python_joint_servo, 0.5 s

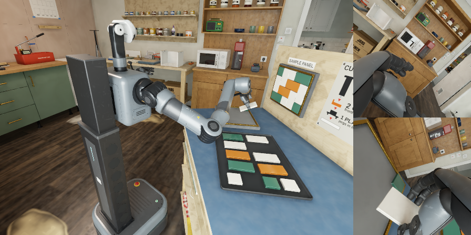R joints 15 61 4 106 54 -64 -25, 628 -463 102, 37 -36 -86, 83 55 13, 46, tips 16 12 124, 26 74 125, 6 74 125, -13 42 57. L joints -18 36 32 135 -118 40 -107, 494 277 211, 67 -73 -15, -74 -67 -7, 96, tips 17 13 122, 29 -106 123, 6 -107 125, -18 -107 121. Torso joints 583. Base. Camera -432 -787 509, 68 58 -45, 66 -75 2
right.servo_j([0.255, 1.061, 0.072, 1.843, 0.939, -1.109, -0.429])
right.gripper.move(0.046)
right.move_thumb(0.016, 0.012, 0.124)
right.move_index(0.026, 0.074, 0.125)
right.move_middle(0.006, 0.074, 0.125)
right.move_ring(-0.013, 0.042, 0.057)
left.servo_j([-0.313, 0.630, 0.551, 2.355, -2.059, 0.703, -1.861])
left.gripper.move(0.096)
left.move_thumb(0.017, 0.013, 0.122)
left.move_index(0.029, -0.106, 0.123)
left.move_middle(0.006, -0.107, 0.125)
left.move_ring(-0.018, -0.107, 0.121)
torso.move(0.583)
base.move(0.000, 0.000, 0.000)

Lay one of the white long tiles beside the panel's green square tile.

right.servo_j([0.567, 0.913, -0.132, 1.606, 1.075, -1.217, -0.326])
right.gripper.move(0.032)
right.move_thumb(0.018, 0.025, 0.122)
right.move_index(0.026, 0.069, 0.124)
right.move_middle(0.006, 0.068, 0.123)
right.move_ring(-0.013, 0.041, 0.057)
left.servo_j([-0.314, 0.630, 0.551, 2.356, -2.057, 0.702, -1.862])
